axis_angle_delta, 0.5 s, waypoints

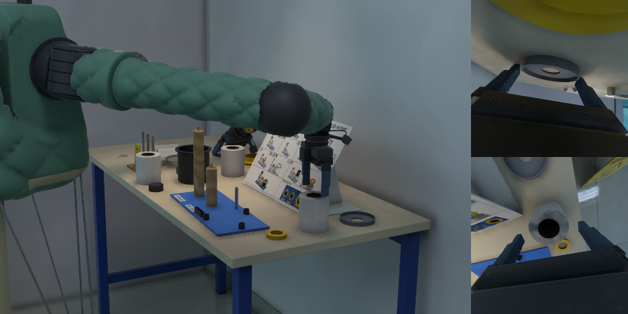R 686 -455 126, 0 0 -100, -32 -95 0, 108. L 1042 391 18, 5 73 -68, -100 6 0, 110. Base. Camera -720 -1828 697, 61 75 -24, 78 -63 0

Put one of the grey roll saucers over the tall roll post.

right position: 0.1 0.0 0.0; rotation: -0.30 -0.35 -0.89 0.6
left position: 0.1 -0.1 0.0; rotation: -0.23 -0.84 -0.49 0.1; gripper: 9.3
base: 0.0 0.0 0.0
